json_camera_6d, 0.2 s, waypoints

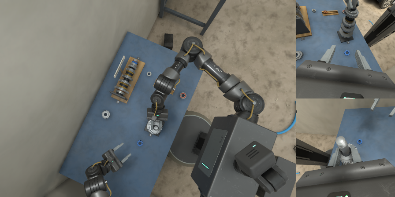R 44 164 998, -6 83 55, -100 -7 1, 31. L -131 292 997, 62 -38 69, 59 80 -9, 62. Camera 1231, 0 -11 -99
{"right": {"position": [0.044, 0.164, 0.998], "rotation": [-0.045, 0.551, -0.834, -0.997, -0.072, 0.006], "gripper": 0.031}, "left": {"position": [-0.131, 0.292, 0.997], "rotation": [0.522, -0.460, -0.718, 0.587, 0.804, -0.088], "gripper": 0.062}}

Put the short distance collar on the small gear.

{"right": {"position": [0.044, 0.164, 0.998], "rotation": [-0.045, 0.551, -0.833, -0.997, -0.072, 0.006], "gripper": 0.044}, "left": {"position": [-0.130, 0.292, 0.997], "rotation": [0.521, -0.460, -0.719, 0.587, 0.804, -0.088], "gripper": 0.062}}
